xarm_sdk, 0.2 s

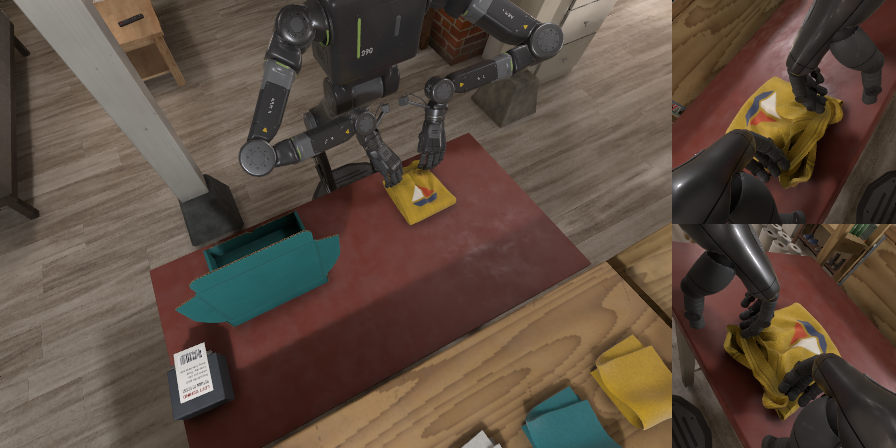R 269 -67 35, -12 2 -99, 89 44 -10, 49, tips 15 14 124, 21 79 125, 4 77 125, -13 77 122, -28 78 110. L 268 67 35, -12 -2 -99, -89 44 10, 48, tips 15 -15 124, 21 -78 125, 4 -77 125, -13 -77 122, -28 -76 110. Base. Camera 824 -473 932, -45 17 -88, 44 90 -5
right.set_servo_cartesian([269.3, -66.7, 35.0, -174.1, -4.1, 115.9])
right.set_gripper_position(432)
right.move_thumb(15.1, 14.1, 124.3)
right.move_index(21.0, 78.5, 124.8)
right.move_middle(4.0, 77.2, 125.0)
right.move_ring(-12.7, 76.7, 121.8)
right.move_little(-27.8, 78.5, 109.6)
left.set_servo_cartesian([268.2, 67.1, 34.6, 174.1, -4.0, -115.9])
left.set_gripper_position(421)
left.move_thumb(14.9, -14.7, 124.1)
left.move_index(21.0, -77.5, 125.2)
left.move_middle(4.1, -77.0, 125.0)
left.move_ring(-12.7, -77.0, 121.9)
left.move_little(-28.3, -75.8, 109.7)
base.move(0.0, 0.0, 0.0)

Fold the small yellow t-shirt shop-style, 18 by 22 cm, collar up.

right.set_servo_cartesian([261.5, -67.9, 34.8, -173.4, -3.9, 116.3])
right.set_gripper_position(442)
right.move_thumb(14.9, 15.4, 124.2)
right.move_index(21.1, 82.6, 124.1)
right.move_middle(3.9, 77.2, 125.4)
right.move_ring(-12.2, 77.8, 121.4)
right.move_little(-27.5, 79.3, 109.5)
left.set_servo_cartesian([261.3, 68.1, 33.9, 173.8, -4.0, -116.2])
left.set_gripper_position(423)
left.move_thumb(15.0, -14.8, 124.3)
left.move_index(20.8, -78.2, 125.1)
left.move_middle(3.9, -78.0, 124.9)
left.move_ring(-13.1, -77.5, 121.9)
left.move_little(-27.6, -80.4, 109.3)
